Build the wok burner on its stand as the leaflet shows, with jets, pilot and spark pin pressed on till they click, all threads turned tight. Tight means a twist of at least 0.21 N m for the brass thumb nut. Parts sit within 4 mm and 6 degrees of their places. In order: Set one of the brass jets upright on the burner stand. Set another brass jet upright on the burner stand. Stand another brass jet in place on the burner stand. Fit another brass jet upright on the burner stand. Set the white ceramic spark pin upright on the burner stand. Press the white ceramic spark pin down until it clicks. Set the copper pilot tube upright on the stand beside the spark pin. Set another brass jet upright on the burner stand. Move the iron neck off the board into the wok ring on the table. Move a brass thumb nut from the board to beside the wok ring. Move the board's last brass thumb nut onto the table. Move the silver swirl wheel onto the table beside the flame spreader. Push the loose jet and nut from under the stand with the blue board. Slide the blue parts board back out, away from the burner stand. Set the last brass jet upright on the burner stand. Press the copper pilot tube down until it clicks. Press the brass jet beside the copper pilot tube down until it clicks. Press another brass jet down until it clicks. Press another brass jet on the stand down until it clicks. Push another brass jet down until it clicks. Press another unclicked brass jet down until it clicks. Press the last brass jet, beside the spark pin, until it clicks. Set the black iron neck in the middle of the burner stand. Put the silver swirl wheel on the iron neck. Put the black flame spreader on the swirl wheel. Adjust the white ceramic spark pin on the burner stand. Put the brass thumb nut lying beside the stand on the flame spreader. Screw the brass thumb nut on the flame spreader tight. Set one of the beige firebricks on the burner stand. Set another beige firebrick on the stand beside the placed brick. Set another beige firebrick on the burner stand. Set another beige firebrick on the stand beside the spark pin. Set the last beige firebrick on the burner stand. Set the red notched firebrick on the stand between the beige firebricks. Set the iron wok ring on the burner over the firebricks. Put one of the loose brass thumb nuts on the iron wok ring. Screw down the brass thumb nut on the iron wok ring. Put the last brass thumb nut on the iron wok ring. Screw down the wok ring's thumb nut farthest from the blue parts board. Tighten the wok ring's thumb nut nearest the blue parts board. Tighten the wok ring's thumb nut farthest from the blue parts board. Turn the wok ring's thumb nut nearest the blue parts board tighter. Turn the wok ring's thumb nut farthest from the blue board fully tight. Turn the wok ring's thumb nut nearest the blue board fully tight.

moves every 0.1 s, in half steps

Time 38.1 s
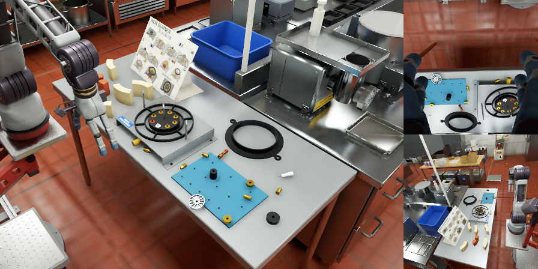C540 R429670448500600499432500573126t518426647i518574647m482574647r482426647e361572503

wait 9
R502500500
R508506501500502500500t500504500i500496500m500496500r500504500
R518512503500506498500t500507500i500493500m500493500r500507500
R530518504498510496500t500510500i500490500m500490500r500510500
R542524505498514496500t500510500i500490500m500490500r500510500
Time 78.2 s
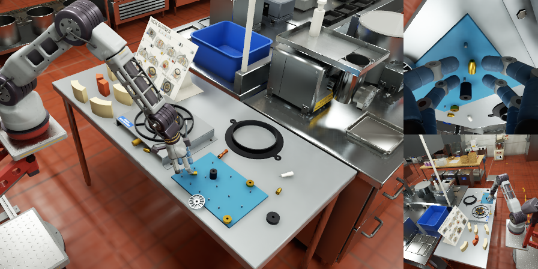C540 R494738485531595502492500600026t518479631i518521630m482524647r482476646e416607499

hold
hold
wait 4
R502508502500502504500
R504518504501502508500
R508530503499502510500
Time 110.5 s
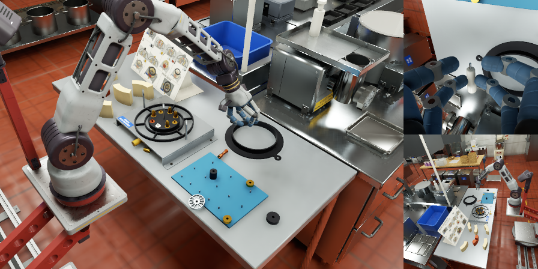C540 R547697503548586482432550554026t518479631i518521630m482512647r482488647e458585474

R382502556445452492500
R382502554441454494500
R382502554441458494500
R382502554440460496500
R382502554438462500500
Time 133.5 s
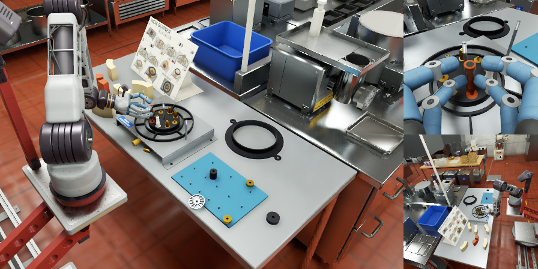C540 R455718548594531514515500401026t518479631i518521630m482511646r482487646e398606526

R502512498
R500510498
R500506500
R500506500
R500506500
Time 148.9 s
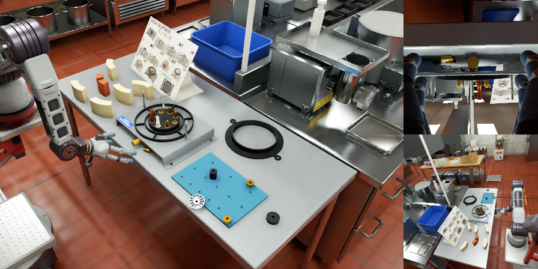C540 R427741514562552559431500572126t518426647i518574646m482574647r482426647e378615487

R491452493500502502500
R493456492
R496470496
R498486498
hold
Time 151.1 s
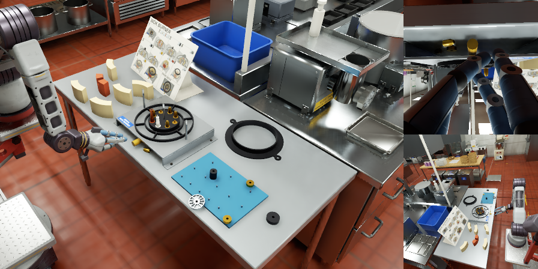C540 R426732513562553558431500573005t518517646i518539658m482510655r482482656e373607490

Rt500486506r500490501
Rt500486505i500507499r500491501
Rt500486504i500509499r500490500
Rt500486504i500509499r500493500
Rt500485503i500508499
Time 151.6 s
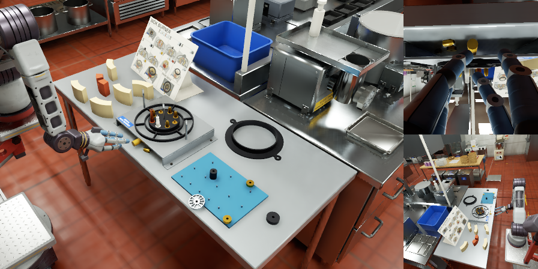C540 R426732513562553558431500573034t518496654i518546656m482509655r482469658e372607490

Rt500485502i500507499r500492500
Rt500485502i500505499r500493500
R502500500498498498500t500485501i500504499
R506498502490494495500t500485501i500504499r500496499
R512494503479490489500t500485500r500496499
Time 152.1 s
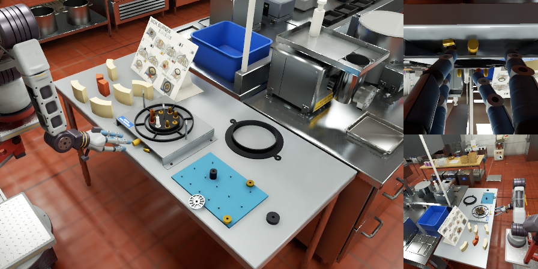C540 R426732513561554558430503571069t518471657i518556655m482509655r482460657e373607490

R520488505464482478500t500485499i500504499
R528486504448474472500t500485499i500504499r500493499
R532484506440468468500t500485498r500492499
R535482508436466468500t500485497i500504499r500492499
R537482507434464471500t500489497i500504499r500492499
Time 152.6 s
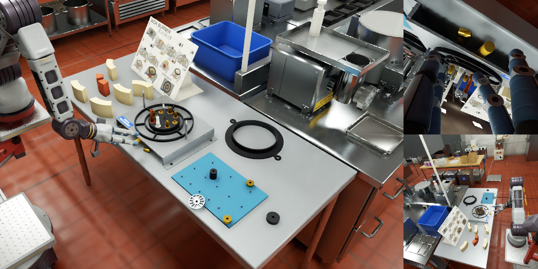C540 R434728514563562546423549540099t518447655i518562653m482509655r482451656e373599501

R537482507432462473500t500488497i500504499r500494499
R536484505432460475500t500486495i500504499
R534488506436462476500t500486495i500504499r500496499
R525516506451470483500t500488495i500504499r500496499
R514544505469480490500t500486494i500504499r500496499
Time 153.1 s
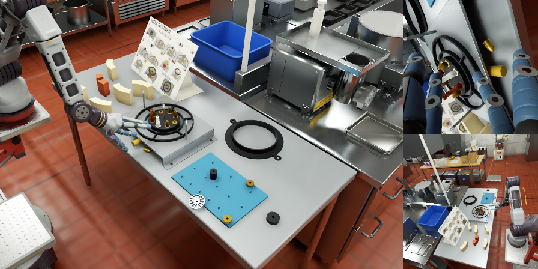C540 R442727515565570530433571479124t518427649i518567651m482509655r482444655e374594512

R508550501486490495500t500488494i500504499r500496499
R502538500t500490494i500504498r500496499
R500522500t500492496i500504498
Rt500491494r500496499
Rt500490493i500504498r500496499
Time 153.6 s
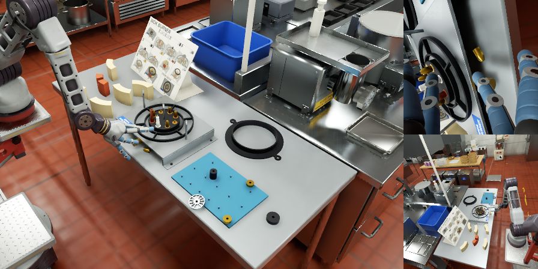C540 R443735515565570529436571472126t518412641i518572649m482509655r482440654e380601510

Rt500493495i500504498
R500502500t500492493i500505498r500496499
R504508504t500494495i500506497r500496499
R513516509r500496499
R517522513t500499499i500503498r500496499
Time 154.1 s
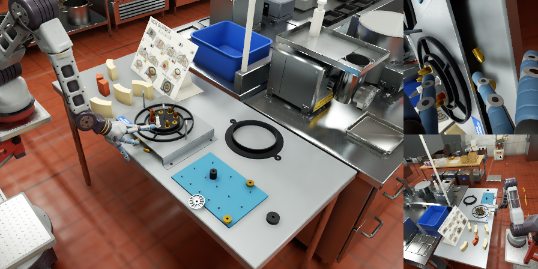C540 R445737516565570529435571472126t518400631i518577647m482509655r482434652e382602510

R519526513i500504498r500496499
R519524511i500504498r500496499
R519520509r500496498
R517518507t500501501i500503498r500496498
R517518509i500504498
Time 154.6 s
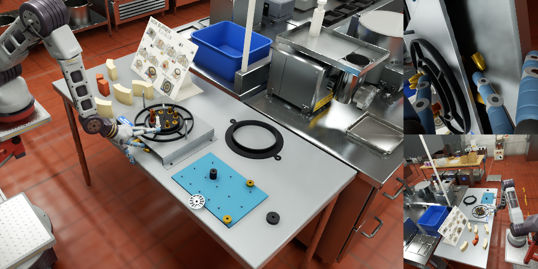C540 R449743519565571528435571472126t518401632i518582644m482509655r482429650e388607511

R515514509500500500500i500504498r500496498
R513512507i500504498r500495498
R508506503i500503498r500495498
Ri500503498r500496498
Ri500503498r500497498
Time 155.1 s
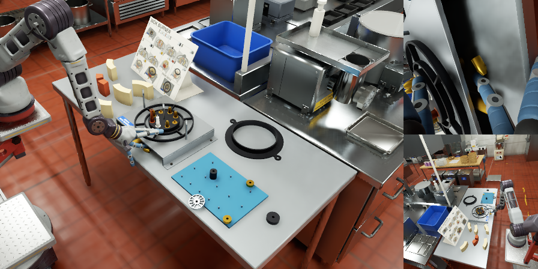C540 R451745520564571528435570471126t518402633i518591638m482509655r482423647e390609512

Ri500503498r500497498
Ri500503498
R500500498i500503498r500495497
R500500496i500503498r500494497
R502500494i500503498r500494497
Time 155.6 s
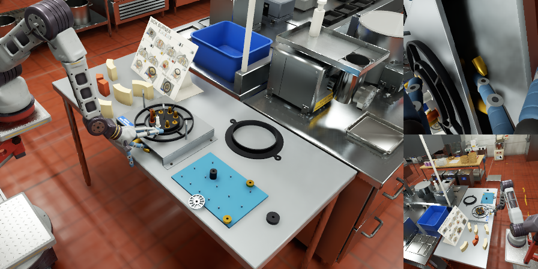C540 R452745520565571528435571472126t518402633i518595635m482509655r482417643e390610511

R502500494i500503498r500495497
R502500494i500503497r500497498
R502500494i500503497r500497498
R502502494r500497498
R501500492i500503497r500497498
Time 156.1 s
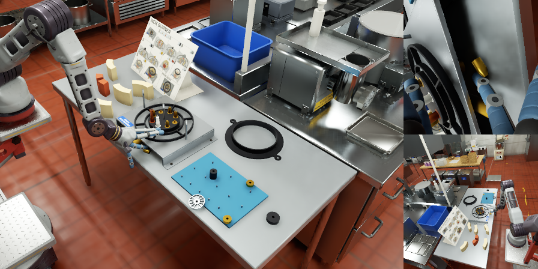C540 R452745518565571528435571472126t518402633i518596635m482509655r482413641e390610510

R501500492i500503497r500497498
R503500490
R503500490i500503497
R501500490i500503497r500497498
R501500492r500497498
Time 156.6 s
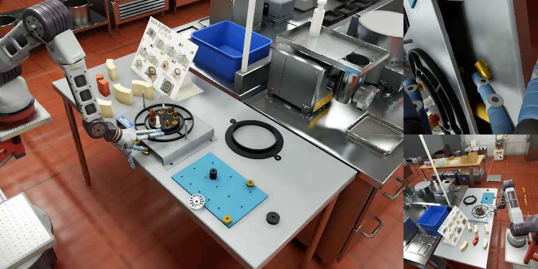C540 R453745516565571528435571472126t518402633i518594637m482509655r482411640e389610509

R501500492i500503498r500497498
R501500492r500497498
R502500494r500497498
R502500494i500503498r500497498
R502500496i500503497r500497498
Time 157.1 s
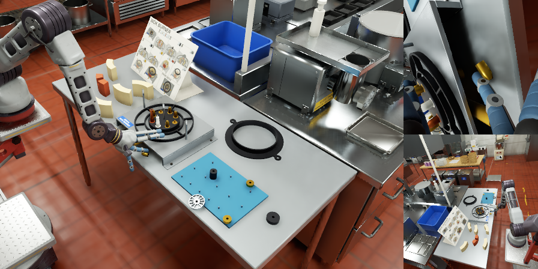C540 R453745514565571528435571472126t518402633i518596635m482509655r482407637e389611508

R502500496r500497498
R502500496r500497498
Rt500501500i500499501r500497498
Rr500497498
Rr500497497
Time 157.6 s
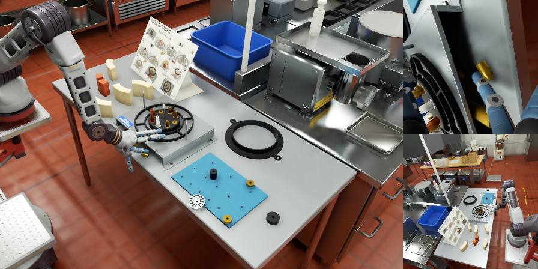C540 R453745513565571528435571472126t518402633i518598633m482509655r482403634e389611507

Rt500502501i500499500r500497497
Ri500500499
R496496498t500502501i500500499r500497497
R490490499r500497497
R486486497i500500501
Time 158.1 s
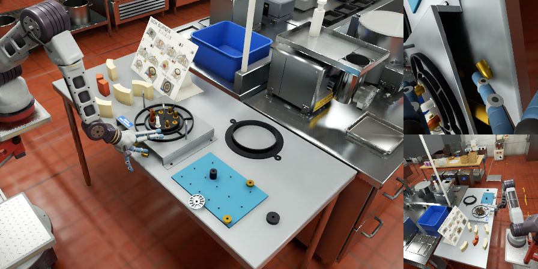C540 R453744513565571528435571472126t518405634i518596634m482509655r482405636e388610507

R486482495t500501501i500499501r500497497
R486470495t500502501i500500501r500497498
R488462497
R494464498t500501501
R498472500t500502501i500502498r500497498
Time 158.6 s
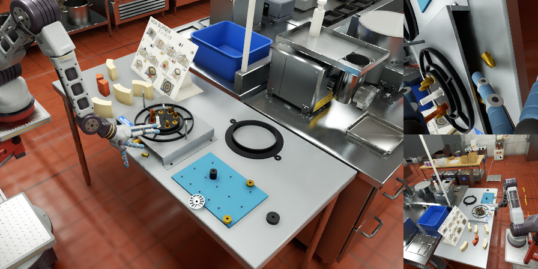C540 R449736512565571528435571472126t518407635i518597634m482509655r482404635e382603508

R500484500i500503497r500497497
Rt500501501
Rt500501501i500503497
Ri500503497r500501501
hold
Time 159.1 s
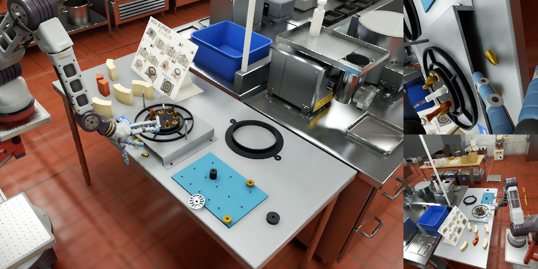C540 R449734512565571528435571472126t518409637i518596635m482509655r482402633e381602509

Rt500502502i500501500m500510502r500505504
Rt500508505i500493505m500532501r500512508
Rt500513508i500484509m500552496r500518511
Rt500514508i500480510m500554490r500519510
Rt500510505m500539489
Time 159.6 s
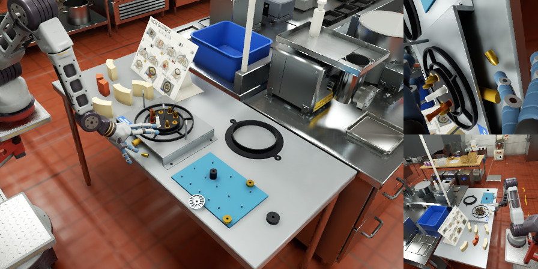C540 R449734512565571528435571472126t518421644i518582644m482553654r482419644e381602509

Rm500521492
Rr500503501
Rm500503499
Rt500502500i500497500m500499500r500502500
R500500500502502502500t500505500i500494500m500495500r500505500
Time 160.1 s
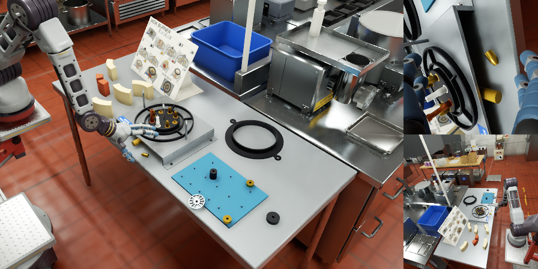C540 R449734512565571528435571472126t518427647i518573646m482573647r482427647e381602509

R500498500506506504500t500508500i500491500m500491500r500508500
R500498500508506503500t500510500i500490500m500490500r500510500
R500498500508506505500t500510500i500490500m500489500r500511500
R500498500508506505500t500508500i500490500m500489500r500511500
R500498500508508505500t500506500i500489500m500489500r500511500
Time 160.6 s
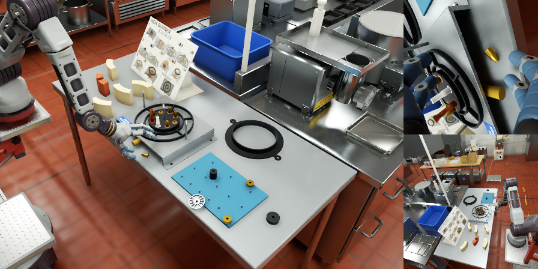C540 R449734512563571530431569481100t518442647i518557647m482557647r482443647e381601509

R500498498513510507500t500505500i500488500m500489500r500511500
R502496500517514509500t500506500i500488500m500489500r500511500
R502496498519516509500t500507499i500488495m500489495r500511495
R500496500519514511500t500508500i500489491m500489491r500511491
R500498498517514511500t500508499i500489487m500489487r500511487
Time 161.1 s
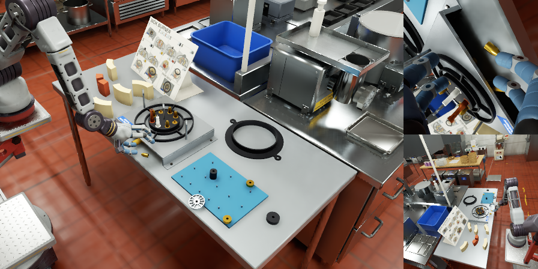C540 R449733512561572533423564501070t518452647i518538640m482538641r482461641e380601508

R500496498517516511500t500509496i500490489m500490488r500510488
R500496498519516511500t500509492i500490492m500490492r500510492
R500496500519516511500t500509489i500490496m500490496r500510496
R500498500519516513500t500509488i500491499m500490499r500510499
R502496498517516513500t500510492i500495500m500495500r500505500
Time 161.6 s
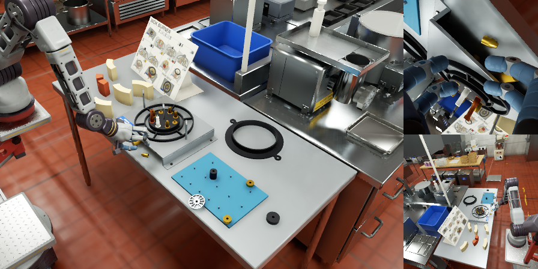C540 R449732511558573536419554523040t518467633i518523631m482523631r482476631e380601508

R502496498517516513500t500508496i500496500m500496500r500504500
R500496498517516513500t500507499i500498500
R500498498517516513500t500506499
R500496498519516513500t500506500
R500496500519516513500t500504499i500497499m500497499r500503499
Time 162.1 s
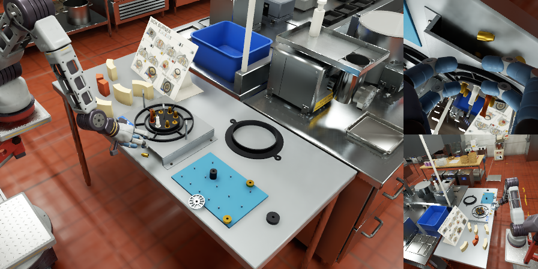C540 R449731511555574539418539543027t518478631i518521631m482521631r482479631e379601507

R500496500517516513500t500501500i500501500m500501500r500501500
R500498500517516513500t500501500i500501500m500501500
R500498498517516513500m500501500
R500498498517516513500r500499500
R502500498515516513500
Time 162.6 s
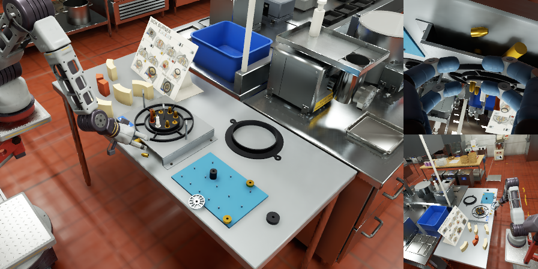C540 R449731511553574542423521560026t518479631i518521630m482521630r482479630e379601507

R500502498515516515500
R500502500517516515500t500499500
R500502500517516513500
R500502498515516513500
R500506498509510509500
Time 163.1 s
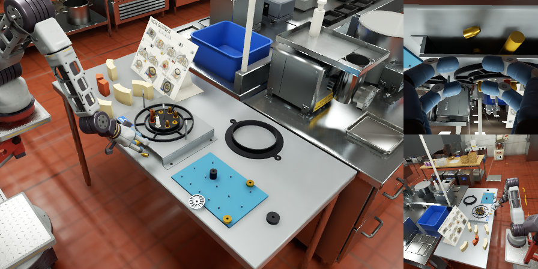C540 R449731510550574545431502572027t518479631i518521630m482521630r482479630e380602506

R500512500504504504500
R500514500
R500514500
R500514500500502502500
R500514500
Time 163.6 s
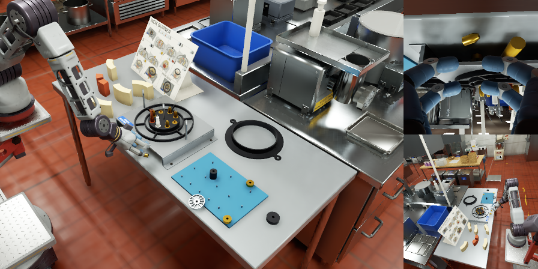C540 R449735510549575545432500573027t518479631i518521630m482521630r482479630e381605504

hold
hold
R500500500
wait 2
R498500496494496504500
R495502492489488509500
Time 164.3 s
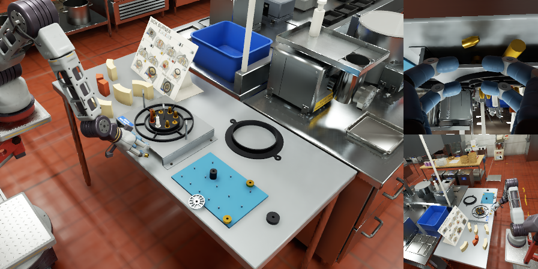C540 R449736510548576545431500573027t518479631i518521630m482521630r482479630e382605505

R493502486479480516500
R491504483473474522500
R493508482472470524500
R495518484476472524500
R500524494483482515500
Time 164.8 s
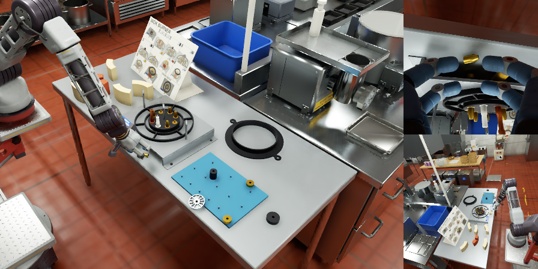C540 R446738506524591535417501555027t518479631i518521630m482521630r482479630e384604509

R502524502492492507500
R500516504
hold
R500500500498500500500
hold
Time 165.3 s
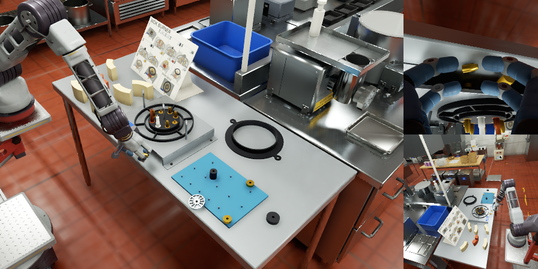C540 R447742506520593532415500552027t518479631i518521630m482521630r482479630e386607510

hold
Rm500497501r500503501
hold
Rm500497501r500503501
Rm500497501r500503501
Rm500497501r500503501
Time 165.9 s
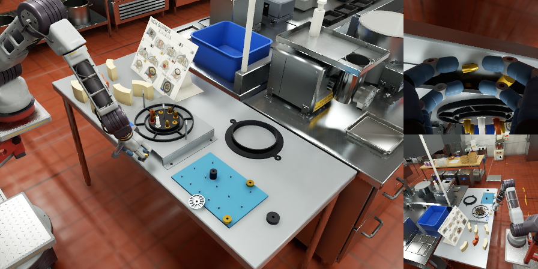C540 R447742506520593532415500552027t518479631i518521630m482518632r482482632e386606510

Rm500497501r500503501
Rm500496501r500504501
hold
Rm500498501r500502501
Rm500500502r500501502
Rr500500502
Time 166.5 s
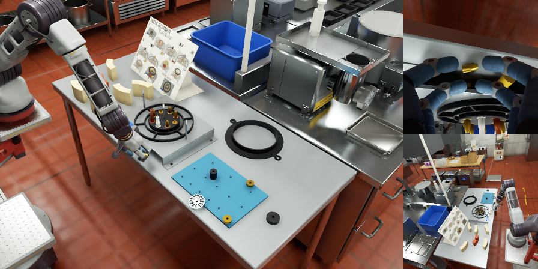C540 R447742506520593532415500552027t518479631i518521630m482514635r482486635e386606510

Rm500501502r500499502
Rm500502503r500497503
R502504502498492494500m500502503r500497503
R504510504495482486500m500502503r500497503
R506520506490472477500m500503503r500497503
R508526505488468473500m500503503r500497503
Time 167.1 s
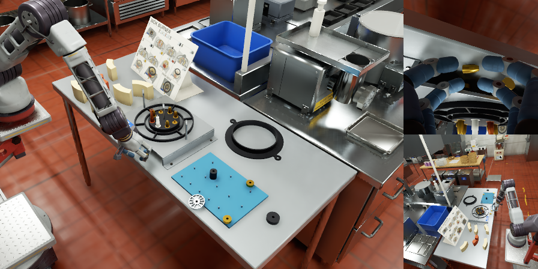C540 R448744506525592531409510541027t518479631i518521630m482517639r482483639e387607510

R511528507491476483500m500503503r500497503
R509526507495490492500m500503503r500497503
R506514506m500503503r500497503
R500504502m500504503r500497503
Rm500504502r500496502
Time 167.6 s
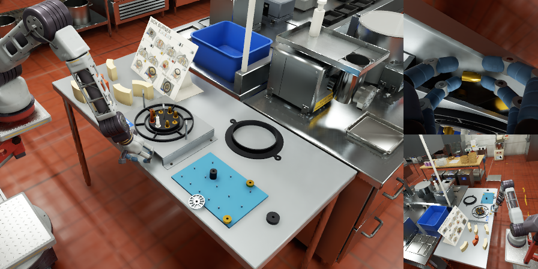C540 R449749508529591530407520531027t518478631i518521630m482522644r482478644e389610509

Rm500504502r500496502
Rm500504502r500496502
Rm500503502r500496502
Rr500496502
R502502500m500503502r500495502
R502506500m500505502r500494502
Rm500505502r500493501
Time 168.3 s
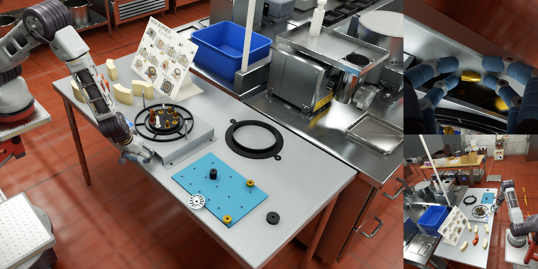C540 R449749508529591530407520531027t518479631i518521630m482526646r482472647e389610509

Rm500506502r500493501
Rm500508502r500493500
R502506502m500509502r500494499
Rm500505502r500503499
Rm500504502r500505502
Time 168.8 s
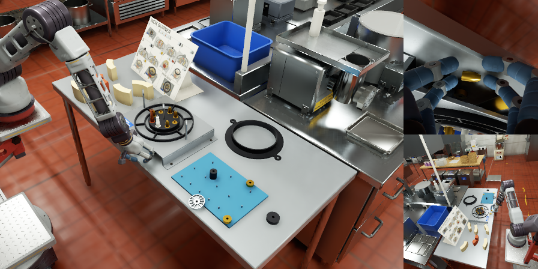C540 R449749508529591531407519531027t518479631i518521630m482526646r482473647e389610509

hold
Rr500504501
hold
hold
hold
hold
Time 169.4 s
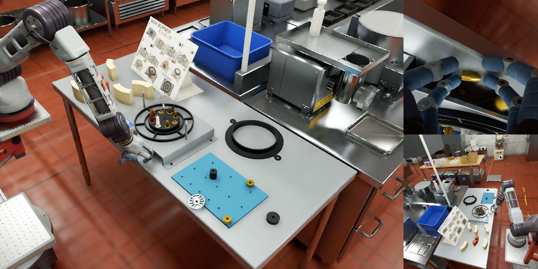C540 R449749508529591531407519531027t518479631i518521630m482526646r482477648e389610509

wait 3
R500504502
R500502502
hold
hold
Rm500505501r500507499
Rm500493500r500510498
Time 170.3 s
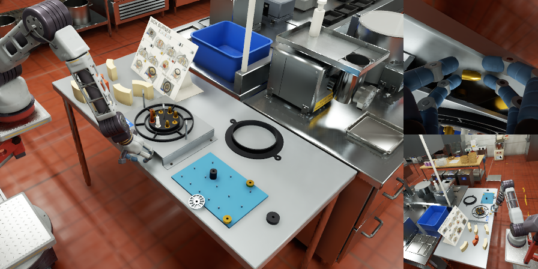C540 R449748508529591530407519531027t518479631i518521630m482526647r482479648e389610509

Rm500494501r500510498
Rr500510498
Rr500510497
Rr500510497
hold
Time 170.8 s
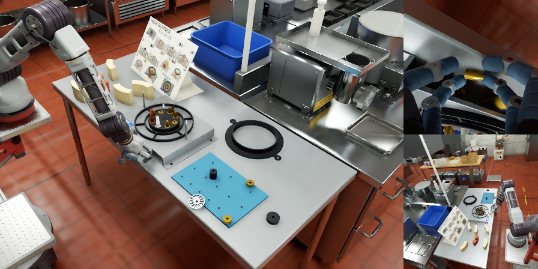C540 R449748508529591530407519531027t518479631i518521630m482525648r482485647e389610509

hold
Rr500508497
hold
hold
R498490498r500507498
R495474492
